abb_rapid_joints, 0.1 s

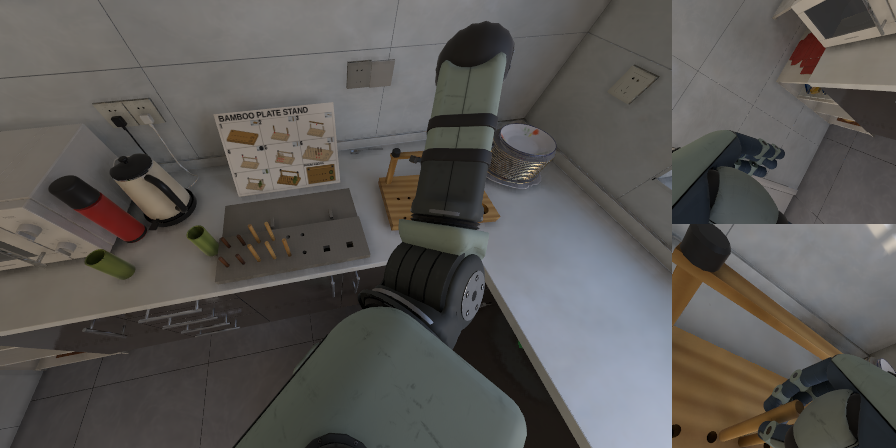R joints 145 43 -65 102 -12 11 8, 237 -690 947, 0 0 -100, 31 -95 0, 4, tips 12 30 104, 20 48 105, 5 47 105, -8 35 48. L joints 157 -8 -58 120 -31 -10 6, 411 455 1155, 1 0 -100, -82 -58 -1, 81, tips 13 10 103, 18 -89 104, 3 -89 105, -11 -90 102. Torso joints 781. Base. Head -48 56. Camera 100 -54 1502, 37 -41 -83, -74 -67 0
T_ROB_R: MoveAbsJ [144.9,43.4,-64.5,101.6,-12.4,10.9,8.1], vmax, fine, tool0;
T_ROB_R: g_MoveTo 4.5;
T_ROB_R: Set_thumb [11.9,30.4,103.9];
T_ROB_R: Set_index [20.0,48.3,104.8];
T_ROB_R: Set_middle [4.7,46.6,104.6];
T_ROB_R: Set_ring [-8.2,35.3,47.8];
T_ROB_L: MoveAbsJ [157.0,-8.1,-57.8,120.4,-30.8,-10.2,6.1], vmax, fine, tool0;
T_ROB_L: g_MoveTo 80.6;
T_ROB_L: Set_thumb [12.7,10.3,103.3];
T_ROB_L: Set_index [17.7,-89.0,104.3];
T_ROB_L: Set_middle [3.3,-89.5,105.3];
T_ROB_L: Set_ring [-10.6,-90.1,102.1];
Set_torso [781.1];
Set_base [0.0,0.0,0.0];
Set_head [-48.0,56.5];

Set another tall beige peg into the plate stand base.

T_ROB_R: MoveAbsJ [144.4,43.8,-63.8,101.4,-12.0,11.4,8.2], vmax, fine, tool0;
T_ROB_R: g_MoveTo 0.0;
T_ROB_R: Set_thumb [12.0,35.2,102.1];
T_ROB_R: Set_index [19.6,45.3,103.8];
T_ROB_R: Set_middle [5.4,45.9,104.5];
T_ROB_R: Set_ring [-8.2,35.0,48.4];
Set_head [-47.8,56.5];
